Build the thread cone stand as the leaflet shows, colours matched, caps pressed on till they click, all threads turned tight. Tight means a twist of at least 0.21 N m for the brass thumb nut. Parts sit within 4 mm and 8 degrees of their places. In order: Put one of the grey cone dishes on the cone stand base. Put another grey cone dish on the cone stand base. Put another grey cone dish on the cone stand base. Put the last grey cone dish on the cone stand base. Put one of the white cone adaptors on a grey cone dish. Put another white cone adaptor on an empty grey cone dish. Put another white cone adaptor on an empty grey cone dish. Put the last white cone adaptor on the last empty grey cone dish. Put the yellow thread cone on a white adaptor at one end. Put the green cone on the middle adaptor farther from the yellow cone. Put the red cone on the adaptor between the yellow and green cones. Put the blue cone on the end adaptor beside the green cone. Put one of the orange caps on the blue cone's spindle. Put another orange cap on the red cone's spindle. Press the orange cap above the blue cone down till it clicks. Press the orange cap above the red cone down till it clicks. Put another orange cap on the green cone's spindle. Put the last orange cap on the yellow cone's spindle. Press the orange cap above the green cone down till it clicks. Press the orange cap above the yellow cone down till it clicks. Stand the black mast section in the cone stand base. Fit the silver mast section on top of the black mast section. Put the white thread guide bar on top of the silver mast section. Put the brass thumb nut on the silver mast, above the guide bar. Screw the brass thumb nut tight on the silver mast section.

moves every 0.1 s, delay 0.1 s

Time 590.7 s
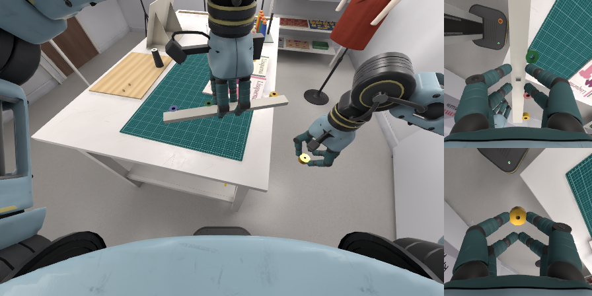C558 R564591302500600500441500581020t519482631i519518631m481507627r481493627e624544258 L505554311499600501479499598019t519518631i519483631m481483630r481518630e431516296 E500557

B502484507
B501487506
B501490504
B501494502
B501497502
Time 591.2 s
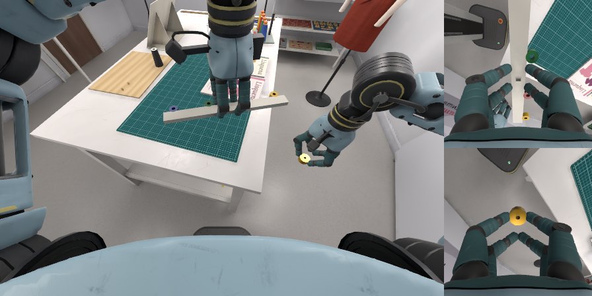C558 R564591302500600500441500581020t519482631i519518631m481507627r481493627e625544259 L505554311499600501479499598019t519518631i519483631m481483630r481518630e431516296 E500557

B500498502
B500494506
B499487512
B499479520
B499472527
